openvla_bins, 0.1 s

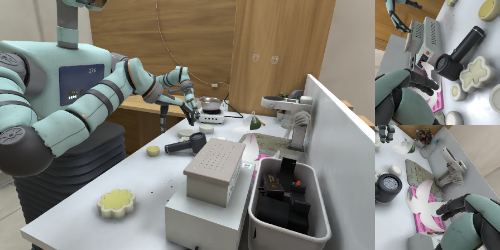R -31 2 648, 17 93 34, 93 -27 27, 78, tips 13 -6 104, 18 85 105, 3 85 105. L 34 -53 953, 38 88 27, -10 -25 96, 78, tips 13 6 104, 18 -85 105, 4 -85 105. Camera 395, 1 -94 -34

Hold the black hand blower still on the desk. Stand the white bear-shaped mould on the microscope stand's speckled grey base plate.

135 128 145 126 120 123 249 128 128 128 128 128 128 128 128 128 126 135 123 128 141 125 249 128 128 128 128 128 128 128 128 128
